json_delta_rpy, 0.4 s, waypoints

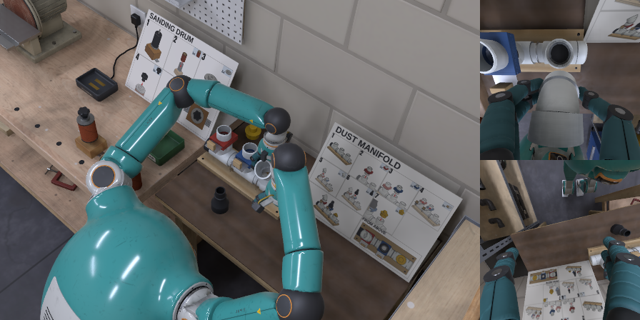R 318 -193 338, 0 0 -100, 0 100 0, 126, tips 0 -75 146, 12 74 147, -12 74 147. L 493 30 167, 0 3 -100, 13 -99 -3, 48, tips 0 33 145, 12 -32 146, -12 -32 147. Base. Camera -270 -711 1478, 43 49 -76, 78 -62 4

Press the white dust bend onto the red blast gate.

{"right": {"position": {"x": -0.1, "y": 0.1, "z": 0.1}}, "left": {"position": {"x": 0.4, "y": 80.7, "z": 32.3}, "rotation": {"roll": 0.0, "pitch": 0.1, "yaw": -32.9}, "grip": 0.27, "thumb": {"thumb_x": 0.0, "thumb_y": -32.6, "thumb_z": -12.4}, "index": {"index_x": 0.0, "index_y": 27.9, "index_z": -8.0}, "middle": {"middle_x": 0.0, "middle_y": 27.8, "middle_z": -8.0}}}
